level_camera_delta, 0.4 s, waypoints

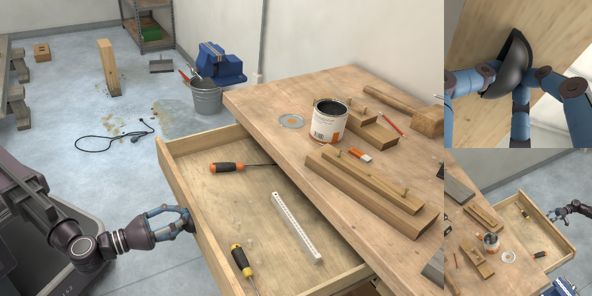R -96 675 576, 91 -7 41, -6 -100 -2, 11, tips 0 -21 145, 6 7 146, -6 7 146. Camera 1406, 0 61 79, 100 0 0

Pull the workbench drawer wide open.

R476501489500500501506t500520490i474481477m527481477
